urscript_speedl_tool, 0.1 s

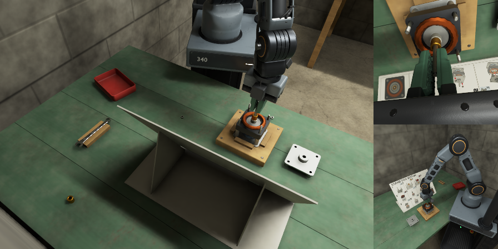R 206 518 541, 0 100 -1, 83 0 -56, 7. Base. Camera 1465, 1 74 67, 100 -1 0

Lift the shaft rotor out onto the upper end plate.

speedl(in_tool([0.000, 0.001, -0.064, 0.00, 0.00, 0.00]), a=5)
rq_move(255)
set_base([0.000, 0.000, 0.00])
